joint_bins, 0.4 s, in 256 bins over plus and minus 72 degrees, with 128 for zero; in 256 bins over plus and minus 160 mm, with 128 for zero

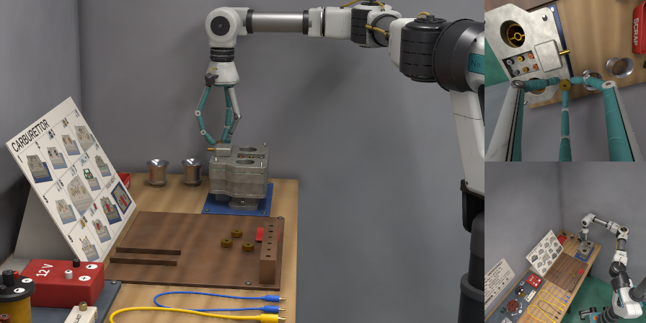R joints 89 117 -90 79 -89 88 -139, 183 -761 124, 0 0 -100, 19 -98 0, 26, tips 0 -19 199, 17 10 199, -16 9 200. Torso joints 392. Base. Camera 1109 966 644, -48 -83 -28, -87 49 2

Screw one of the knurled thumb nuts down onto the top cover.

128 128 128 128 128 128 103 10 128 126 128 125 125 128 127 128 127 128 128 128 128
